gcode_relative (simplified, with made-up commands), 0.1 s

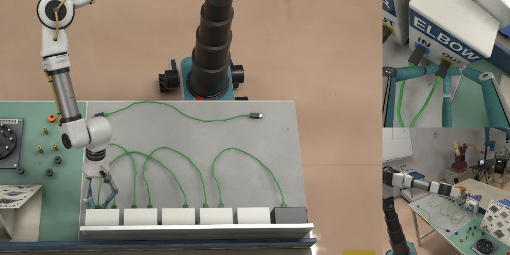R 676 -482 52, 57 -13 -81, -11 -99 8, 6, tips 0 -20 197, 4 3 200, -2 3 198. Base. Camera 1171 -298 1753, -40 8 -91, 11 99 4

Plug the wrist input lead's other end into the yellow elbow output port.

G91 G1 X0.0 Y0.0 Z0.0 A0.0 B0.0 C0.0 S17.1
M100 (thumb) 0.0 -47.5 14.5
M100 (index) 51.1 29.1 35.0
M100 (middle) -50.6 29.2 33.8
